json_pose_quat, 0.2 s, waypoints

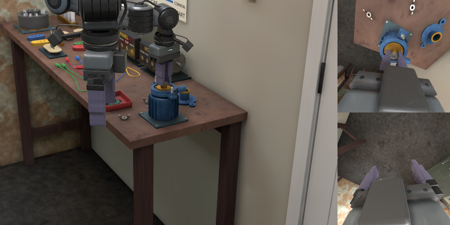R 363 -552 1174, 0 0 -100, 0 -100 0, 94. L 422 154 956, 0 0 -100, 66 75 0, 20. Base. Camera 557 -1520 1622, -6 90 -42, 100 8 1
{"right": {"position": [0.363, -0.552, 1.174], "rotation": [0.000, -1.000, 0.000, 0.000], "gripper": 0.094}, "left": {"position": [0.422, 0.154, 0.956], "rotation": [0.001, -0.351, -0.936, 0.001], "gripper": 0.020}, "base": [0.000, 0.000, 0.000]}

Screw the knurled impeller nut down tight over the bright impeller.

{"left": {"rotation": [0.001, -0.567, -0.824, 0.001], "gripper": 0.000}}
